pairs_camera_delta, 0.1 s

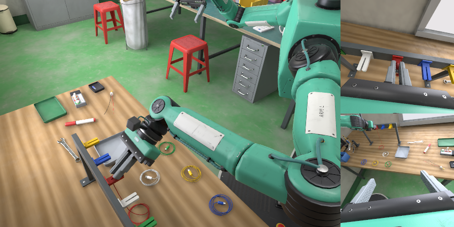R 60 -409 1050, -40 91 -13, -84 -30 46, 110. L -143 157 658, -64 77 4, -59 -53 61, 9. Camera 785, -1 -75 -66

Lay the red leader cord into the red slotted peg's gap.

R: position x=+0 y=+0 z=+0 rotation rx=+0.0 ry=+0.0 rz=+0.0 | L: position x=+0 y=+0 z=+1 rotation rx=+0.1 ry=+0.1 rz=+0.0 grip=+21
